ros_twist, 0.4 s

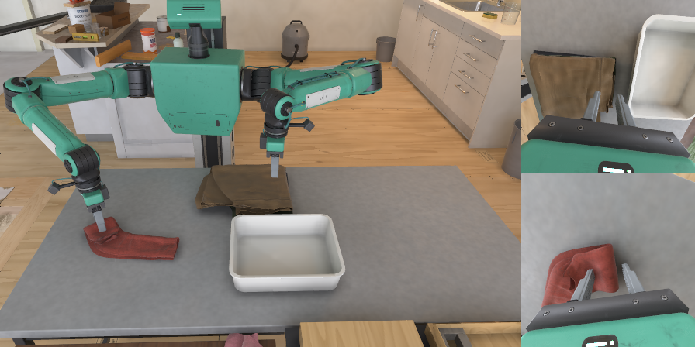R 628 -211 26, 10 7 -99, -81 -57 -13, 52. L 527 310 182, 0 0 -100, 100 0 0, 29. Base. Camera 1509 338 815, -83 -6 -55, -8 100 1

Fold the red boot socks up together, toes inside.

right_twist: {linear: {x: 0.001, y: 0.001, z: -0.009}, angular: {x: 0.00, y: 0.00, z: 0.00}}
right_gripper: {position: 0.052}
left_twist: {linear: {x: 0.000, y: 0.000, z: 0.000}, angular: {x: 0.00, y: 0.00, z: 0.00}}
left_gripper: {position: 0.029}
cmd_vel: {linear: {x: 0.000, y: 0.000}, angular: {z: 0.000}}
